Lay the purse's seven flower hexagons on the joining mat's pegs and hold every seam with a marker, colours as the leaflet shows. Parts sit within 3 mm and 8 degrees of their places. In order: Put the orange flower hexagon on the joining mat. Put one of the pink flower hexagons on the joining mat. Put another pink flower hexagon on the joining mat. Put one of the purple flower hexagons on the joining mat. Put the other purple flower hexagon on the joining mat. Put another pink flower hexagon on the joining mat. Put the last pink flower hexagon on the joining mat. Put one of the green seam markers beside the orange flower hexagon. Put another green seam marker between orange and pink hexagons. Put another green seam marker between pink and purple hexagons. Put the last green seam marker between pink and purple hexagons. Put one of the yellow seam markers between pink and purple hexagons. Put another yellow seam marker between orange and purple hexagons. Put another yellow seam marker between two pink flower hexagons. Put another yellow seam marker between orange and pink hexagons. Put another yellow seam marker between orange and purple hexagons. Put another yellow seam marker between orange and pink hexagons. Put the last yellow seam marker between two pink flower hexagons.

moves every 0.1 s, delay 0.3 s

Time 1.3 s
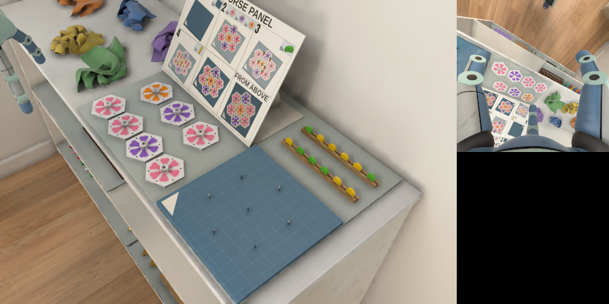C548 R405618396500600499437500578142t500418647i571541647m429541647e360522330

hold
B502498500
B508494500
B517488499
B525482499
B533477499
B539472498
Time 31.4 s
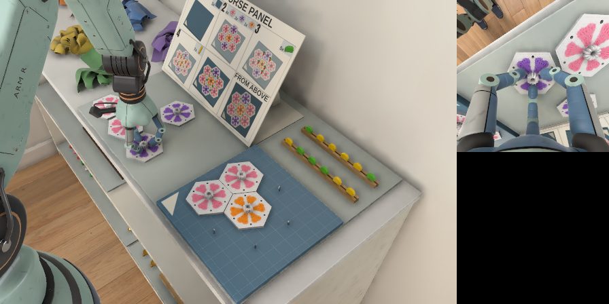C548 R449691429499600501534500594030t500477646i520512646m481511647e443552385

Rt500505500i496498500m504497500
Rt500505500i496498500m504497500
Rt500501500i496498500m501500500
Rt500503499i497498499m504498498
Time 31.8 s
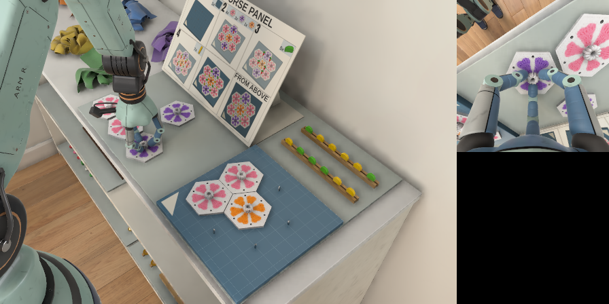C548 R449691429499600501534500594019t500483647i516509646m485509647e443552385

Rt500507497i493495496m509495495
Rt500510495i489493493m513492493
hold
R500499500
R500490500
R501479498i490494495
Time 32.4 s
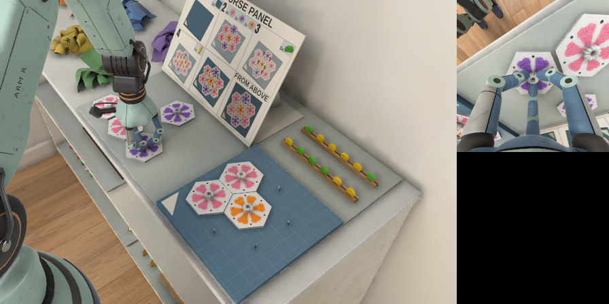C548 R449691429499600501534500594016t500485646i514508646m486508646e443552385

R506471491500498500500
R513468482500496500500
R521478470499493500500
R528492460499491500500t500510495i488493494m513492493
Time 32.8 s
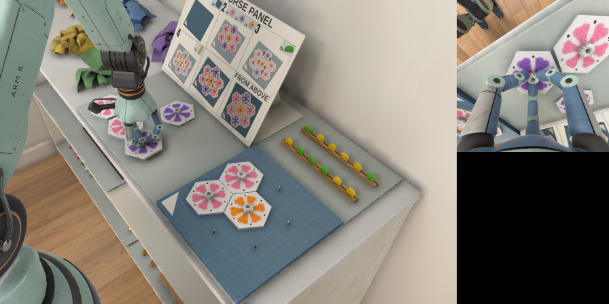C548 R450683428499600501533499594016t500485646i514508646m486508646e442547380

R531499457500491499500i488493493
R532500456500491499500
R532500455499490500500
R531500455499490500500
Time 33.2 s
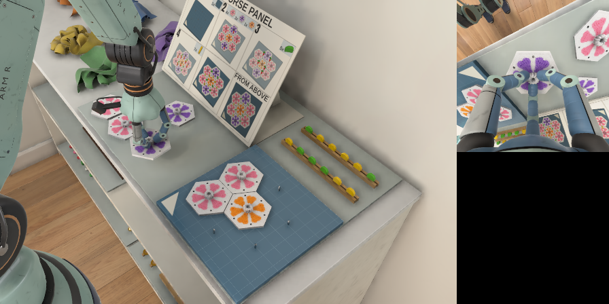C548 R459677414499600501523500597016t500485646i514508646m487508646e447539368

R531500455499491499500
R531500455499491499500
R532500455499490499500
R532501456499490499500
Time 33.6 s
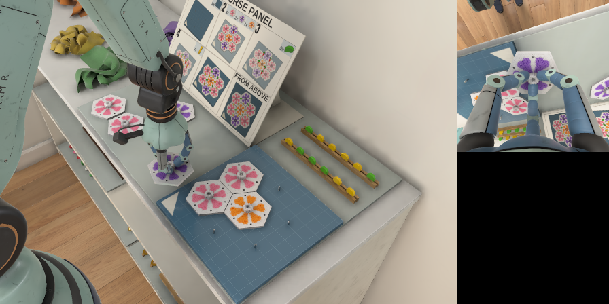C548 R473677394499600501509499600015t500485646i514508646m486508646e454536358

R532502456499491499500
R529505459499491499500
R520511472499494499500
R510516486499497500500
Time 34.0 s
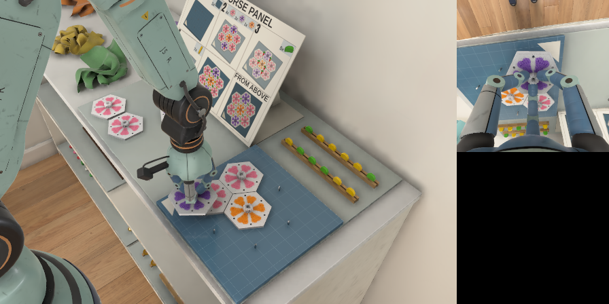C548 R487677375499600501494499600015t500485646i514508646m486508646e461535349

R504511495
R501504499
hold
R500500500
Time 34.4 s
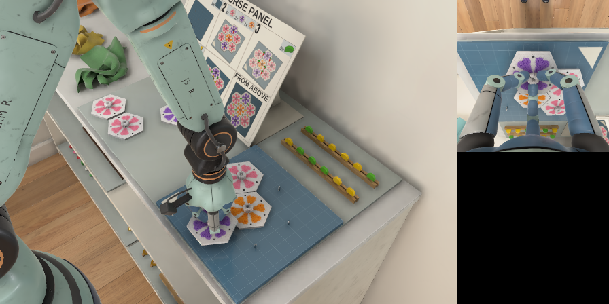C548 R494682364499600500486499599015t500485646i514508646m486508646e467538348

R500500500500500499500m513491492
R500501500500500498500
R499503501
R499505500499501499500
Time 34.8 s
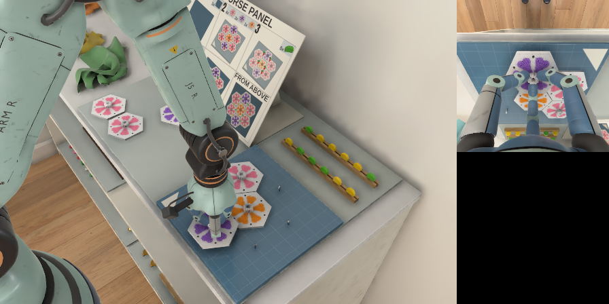C548 R494682364499600500486500599015t500485646i514508646m486508646e467538348

R500507500
R500507500
R500507500
R500507500
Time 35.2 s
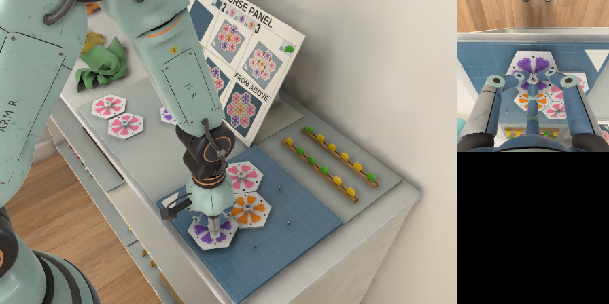C548 R494684364502600499487501599015t500485646i514508646m486507646e468539349

R500506500
hold
hold
R500501500t500508496i491495496m510494495
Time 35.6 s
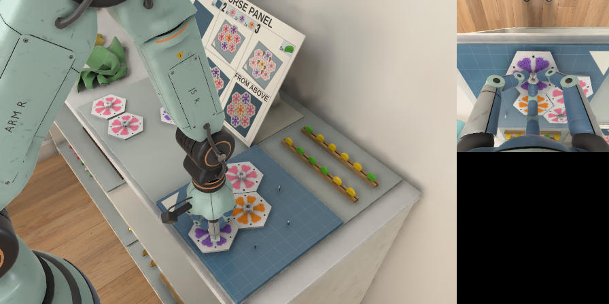C548 R494687364502600499487501599015t500485646i514508646m486507646e470541351

Rt500503499i497498499m503498499
Rt500499500i501501500m499501500
Rt500497500i503502500m497502500
Rt500495500i504502500m496502500
Rt500493500i505503500m495503500
Rt500493501i506503501m495503501
Rt500494500i506503501m495503500
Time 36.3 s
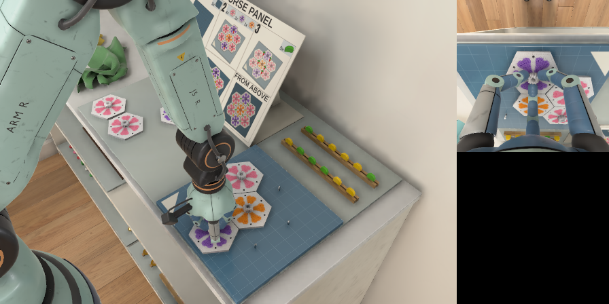C548 R494687364502600499487501599020t500483646i516509646m484509646e470541351

R500499500i505503501
R500492500t500497500i505503501m497502500
R499483502t500501500i499499500m502499500
R495481516500502500500t500507498i491495497m509495497
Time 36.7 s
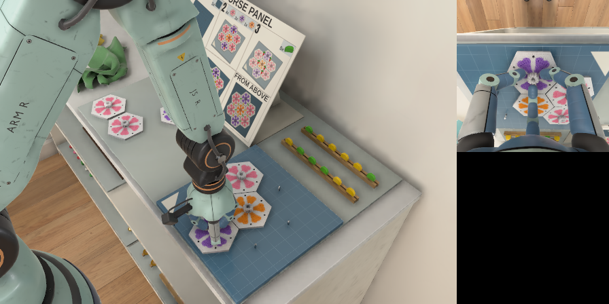C548 R494687365502600499487501599033t500475646i521512646m479512646e470541351

R491484532500505500500t500503500i497498500m502499500
R488492544500506501500t500502500i497499499m503499499
R487498549501507501500t500497501i502502501m497502501
R486500550501507501500t500499501i501501501m498501501
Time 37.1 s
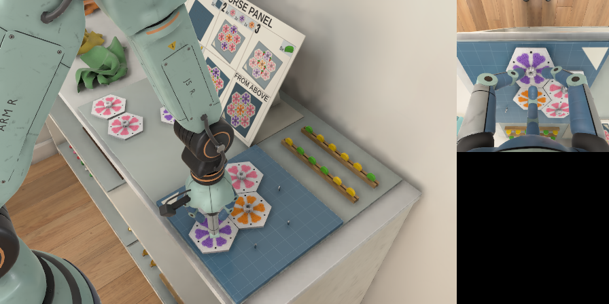C548 R492681369502600499489501599026t500478645i518510645m483510645e463537351

R485500550501507501500
R486500551501507500500i501500501
R486500550501507500500
R486500550501507501500
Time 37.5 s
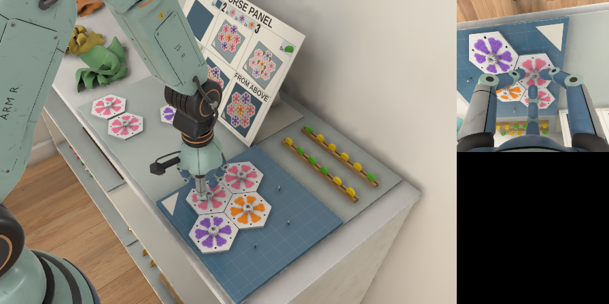C548 R487679390501600499500501600029t500477646i519512646m481511646e459540360

R486500549501507501500
R486501550501507501500
R486501549501507501500
R487500549501507500500
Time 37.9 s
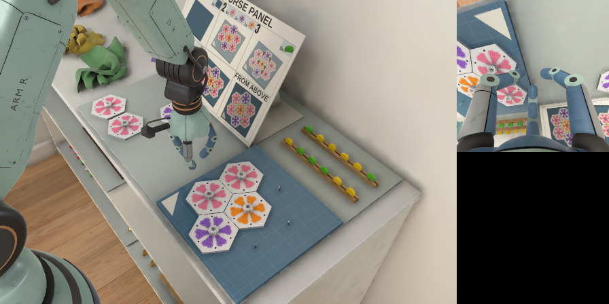C548 R480679412501600499511501599030t500477647i520512647m481511646e456545371

R487500549501507500500
R486500549501507501500
R486500548500507501500
R488504546500507500500
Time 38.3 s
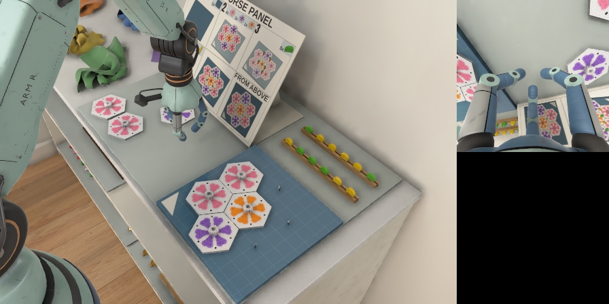C548 R474679435501600499522501598030t500477647i520512647m481511646e452553382

R489509542501506500500
R492514528501504500500
R496516513
R499511504
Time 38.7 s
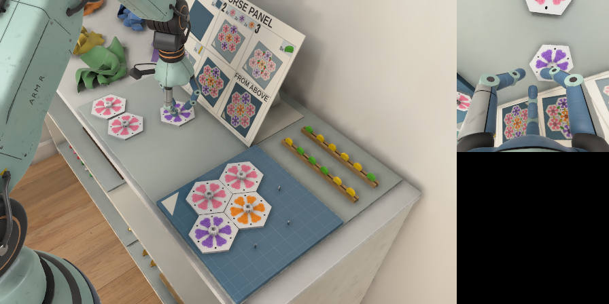C548 R468681455500600498532502595030t500477647i520512647m481511646e449565392

hold
hold
hold
R500506500501500500500
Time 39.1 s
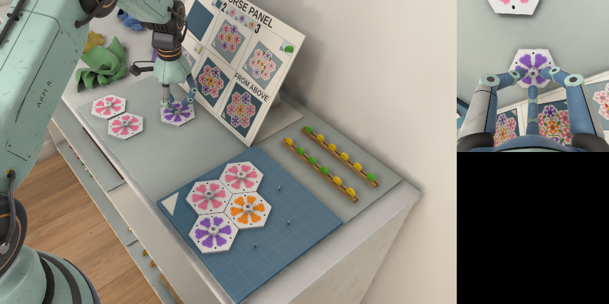C548 R467686461500600499534501594030t500477647i520512647m481511646e449570395

R500511500
R500512500
R500509500
R500505500
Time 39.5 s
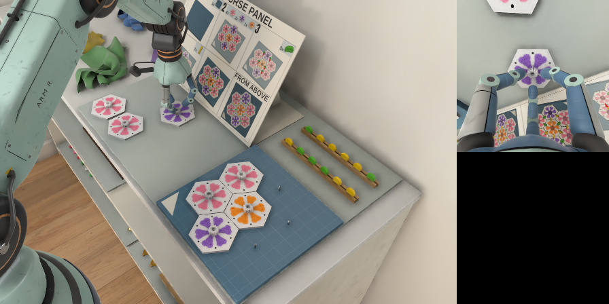C548 R467687461500600500534500594030t500477647i520512647m481511646e449571395

hold
hold
hold
Rt500505500i495497500m504498500
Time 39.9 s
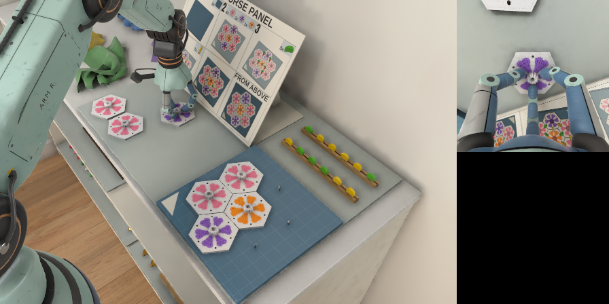C548 R467691461500600500534500594030t500477647i520512647m481511646e449572396

hold
Rt500505500i495497500m504498500
Rt500505500i495497500m504498500
Rt500505500i495497500m504498500
Rt500501500i498499499m501499500
Rt500505497i493496496m506496497
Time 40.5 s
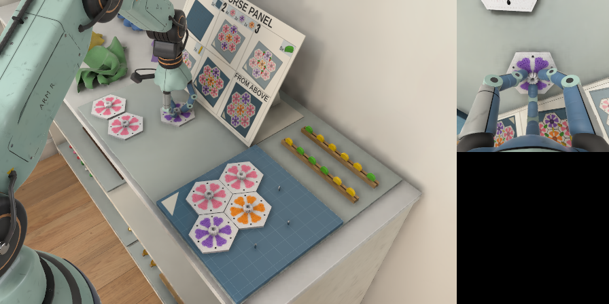C548 R467691461500600500534500594020t500483647i515509647m484509646e449572396

Rt500509495i488493493m511493494
Rt500511494i486492492m514492492
hold
R500494500
R500484500
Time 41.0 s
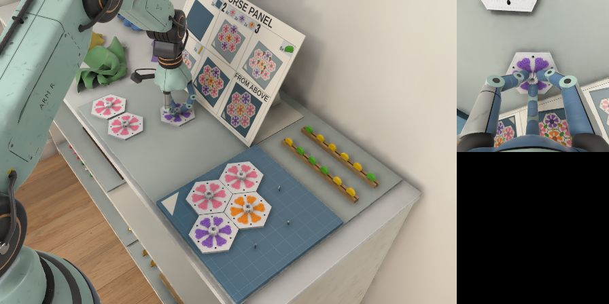C548 R467691461500600500534500594016t500485646i513508647m486508646e449572396

R504474495500499500500
R511468487500498500500
R521472477500496500500
R531486467500493500500
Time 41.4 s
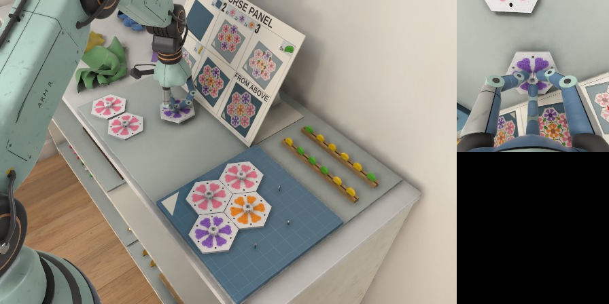C548 R467684460500600500534500594015t500485646i513508647m486508646e449568394

R537496461500492500500
R538500459499492500500
R537500460499492500500
R538500459499492500500
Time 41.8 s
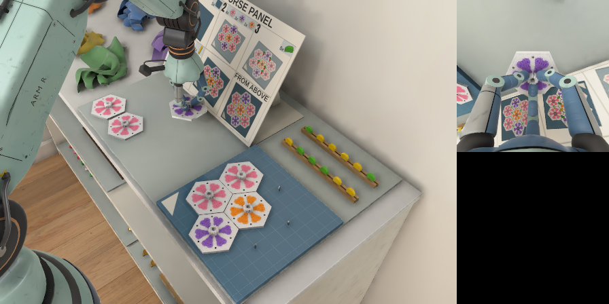C548 R480677447500600501525499597015t500485646i513508647m486508646e455558384

R537500459499492500500
R538500459500491499500
R537500460500491499500
R537500459499492500500
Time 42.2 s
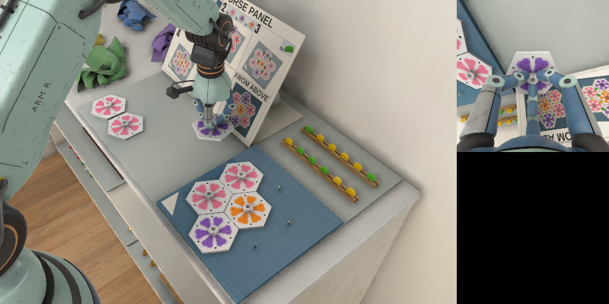C548 R496677429499600500513500599015t500485646i513508647m486508646e463554375

R538500460499492500500
R538500459499492499500
R537501460499492499500
R535503461499492500500
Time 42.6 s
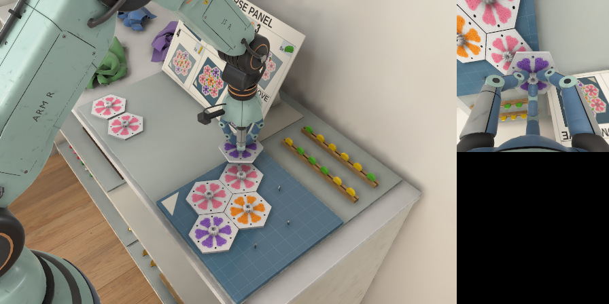C548 R513677411499600501499499600015t500485646i513508647m486508646e471552366

R528508469500494500500
R518514481500496499500
R509514492
R502507498
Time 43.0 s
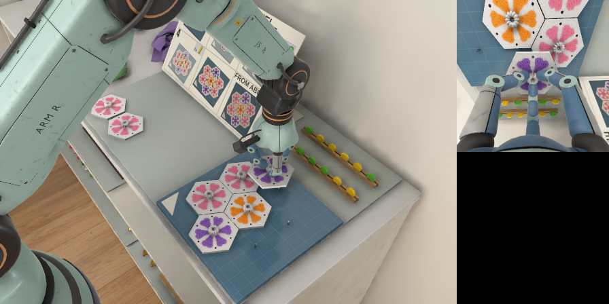C548 R528679394499600500488499599015t500485646i513508647m486508646e479553359

hold
R500500500
hold
hold
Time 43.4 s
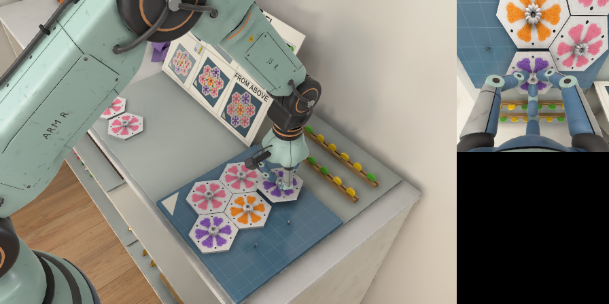C548 R530682392500600500487500599015t500485646i513508647m486508646e481556359

R500501500501500501500
R499504500
R499506500501500500500
R500507500
R500508500
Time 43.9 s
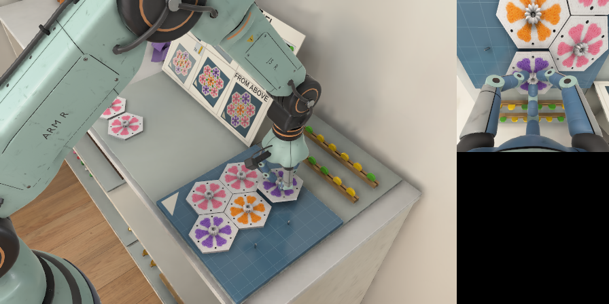C548 R530683392499600501486499599015t500485646i513508647m486508646e481556359

R500508500
R500506500
R500504500
hold
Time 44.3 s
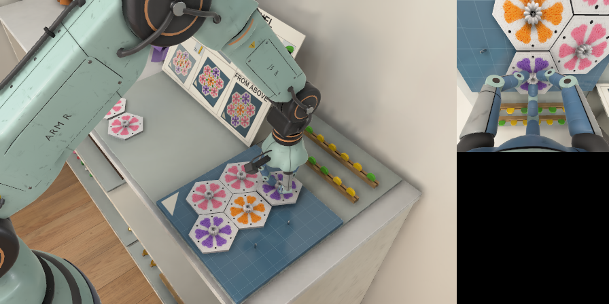C548 R530686392499600501486498599015t500485646i513508647m486508646e483558359

hold
R500496500
R500491500t500509496i487492492m513492492
R500488500
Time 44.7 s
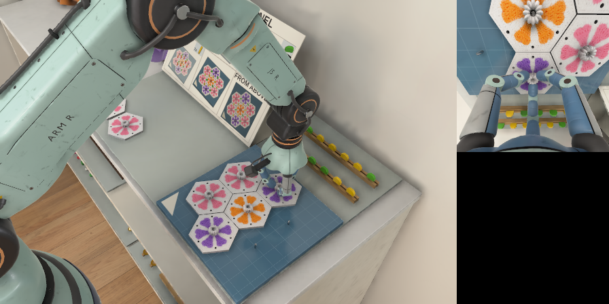C548 R530687392499600502486498599015t500485646i513508646m486508646e483558360

R500489500
R500494500
R500498500
hold
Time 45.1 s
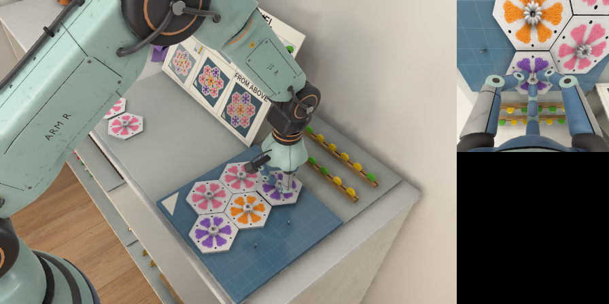C548 R530683392499600502486498599015t500484646i513507646m486508646e481556359

hold
R500500501498500501500
R501501501497500501500
R500504501498500500500
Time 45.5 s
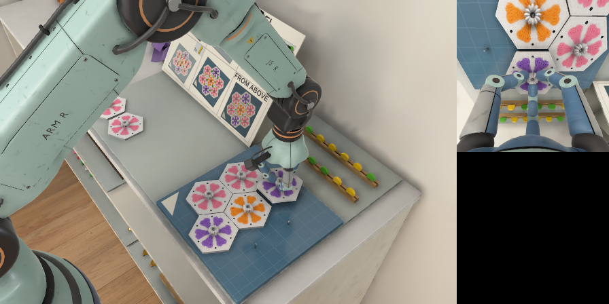C548 R530683392499600501486498599015t500484646i513507646m486508646e481556358

R500507500
R500508500
R500508500
R500507500
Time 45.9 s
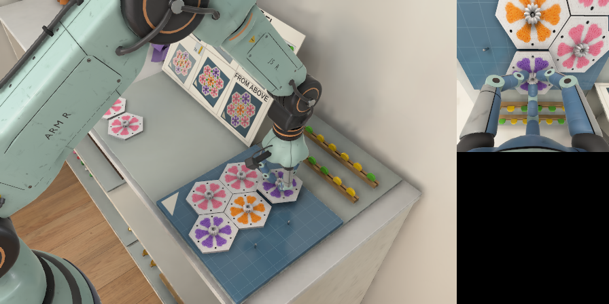C548 R530684393499600499486501599015t500484646i513507646m486508646e482557360

R500505500
R500503500
hold
hold
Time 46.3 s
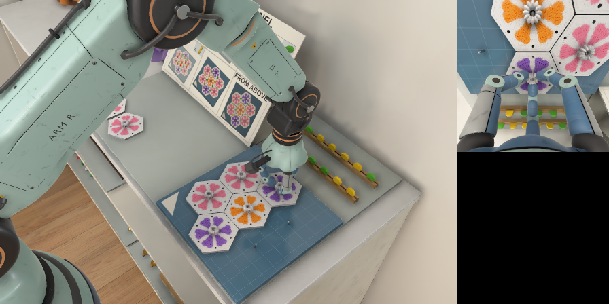C548 R530687393499600499486501599015t500484646i513507646m486508646e483559361

Rt500507497i490494495m510495495
Rt500502499i497498499m503498499
Rt500499500i501501500m499500500
Rt500497500i503502500m497501500
Rt500495500i504502500m496502500
Rt500495500i505503500m495503500
Rt500495500i506503500m497502500
Ri505503500
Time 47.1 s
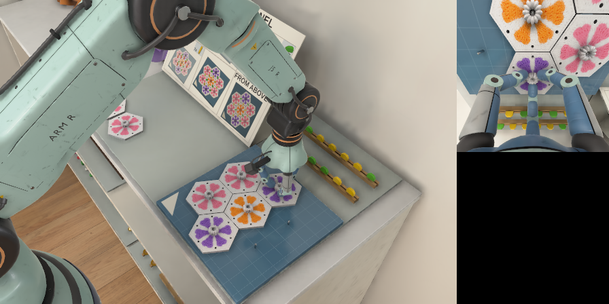C548 R530687393499600499486501599022t500481646i516509646m483509646e483559361

R500499500t500499500i501501500
R500491500
R498483501500499500500t500503499i496498499m503498499
R485481508500497500500t500507497i491495496m509495496
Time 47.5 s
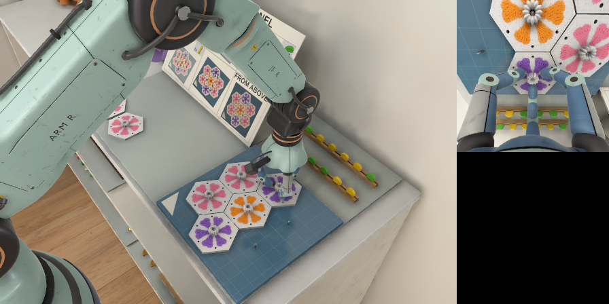C548 R530687393499600499486501599031t500476646i521512646m481511646e483559361

R471485517500496500500t500500501i500500501m499501500
R462491523500494500500m496502502
R457497525500493501500
R455500526500493501500t500499500
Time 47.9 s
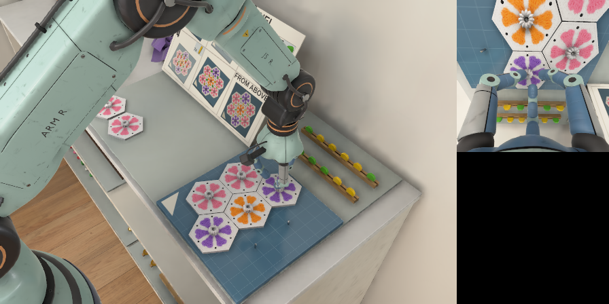C548 R523680396499600499483501598020t500481645i515509645m485508644e477553361

R455500526500493500500
R455500526501493500500
R455500527501493501500
R455500526500493501500
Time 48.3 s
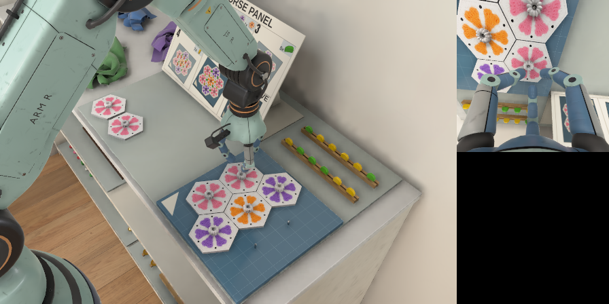C548 R504679407499600498472501596029t500477647i519511647m480511647e468549366

R455500526500493501500
R456500526501493501500
R455499526501493500500
R456499525501493500500
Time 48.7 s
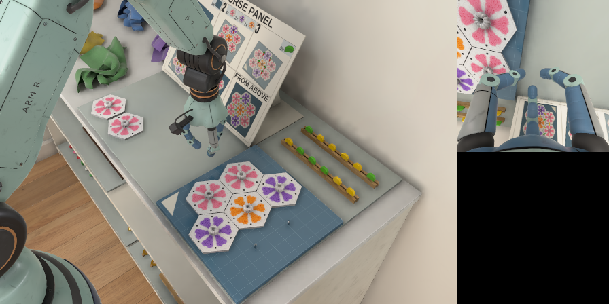C548 R485679419499600499462501593029t500477647i519511647m480511647e458548372

R455500526501493501500
R457500526500493501500
R455500526500493501500
R455500525501494501500
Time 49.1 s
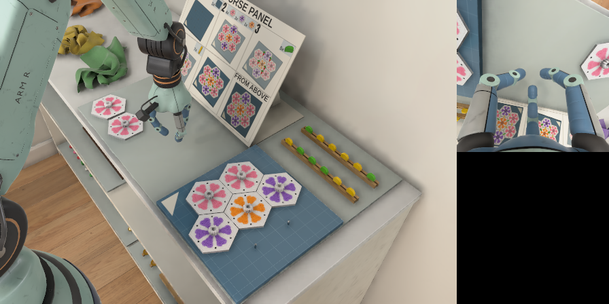C548 R465679430500600500453500588029t500477647i519511647m480511647e449548378

R456501525501493500500
R459504525501493500500
R462508522500494501500
R475513514500496501500
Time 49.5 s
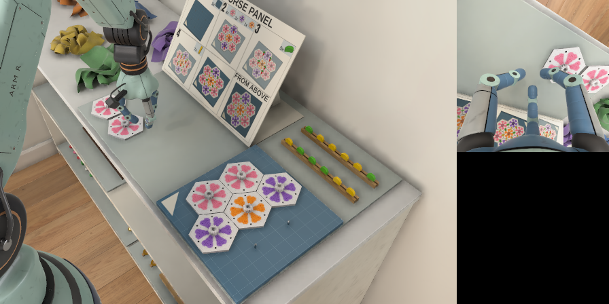C548 R445679442500600500443500582029t500477647i519511647m480511647e439551385

R489516507
R497511502
hold
hold
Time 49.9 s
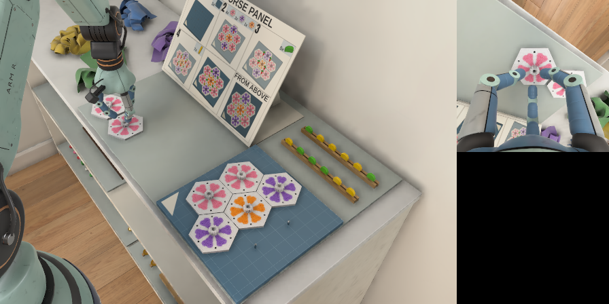C548 R434684448499600499439500579029t500477647i519511647m480511647e433556391

R500500500
R500501500
R500506500
R501511500
R501512500
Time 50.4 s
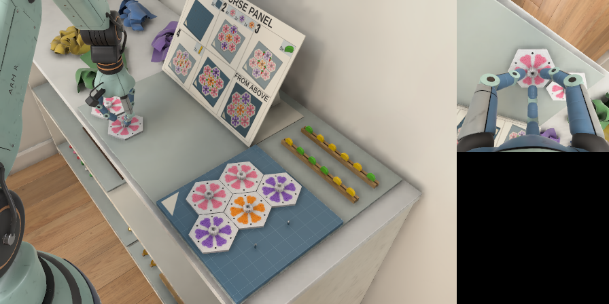C548 R434685448499600500439500579029t500477647i519511647m480511647e433557391

R500510500
hold
R500501500
hold
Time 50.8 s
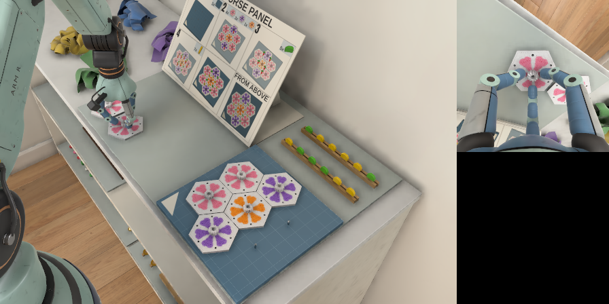C548 R434690448499600500439500579029t500477647i519511647m480511647e434560393

hold
Rt500505500i495497500m505498500
hold
Rt500505500i494497500m505498500
Rt500505500i494497500m505497500
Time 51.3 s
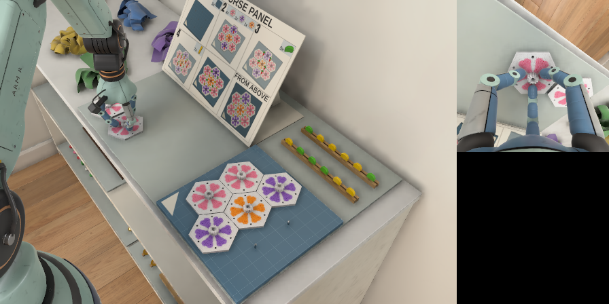C548 R434690448499600500439500579027t500478647i519511647m481511647e434560393

Rt500505500i494497499m505497500
Rt500502499i496498498m503498498
Rt500506497i491495495m508495495
R500501500t500510494i486492491m513492491
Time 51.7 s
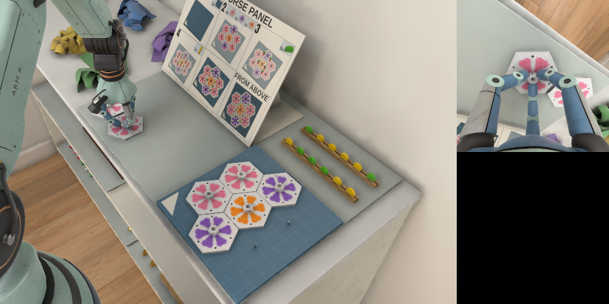C548 R434690448499600500439499579017t500484647i514508648m485509648e434560393

R500495500t500511494i485491491m515492492
R500486500
R503475496500499500500i486492492m514493493
R509468489500498500500
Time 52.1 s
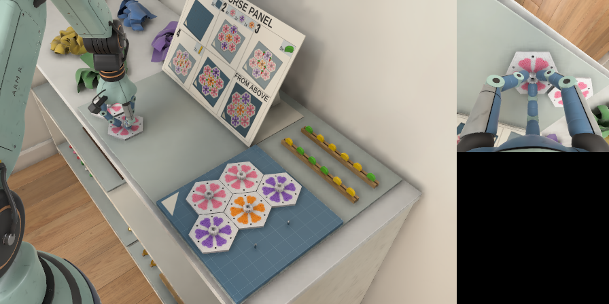C548 R434688448499600500439499579015t500484646i513507647m486508646e434559393

R518472479500497500500
R527486468499495500500
R534496463499494500500
R536499461500493500500
